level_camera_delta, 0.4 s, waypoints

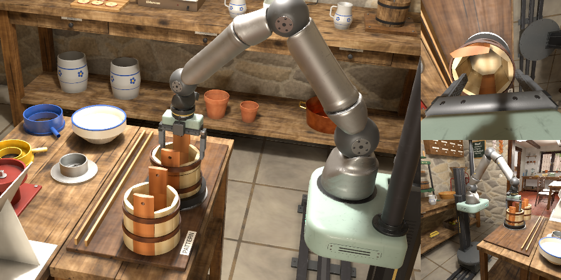R -47 874 1427, 0 100 0, 97 0 -26, 110. Base. Camera 1042, 2 50 86, 100 -4 0

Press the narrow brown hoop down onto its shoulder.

R500521500500500500500 B500500500
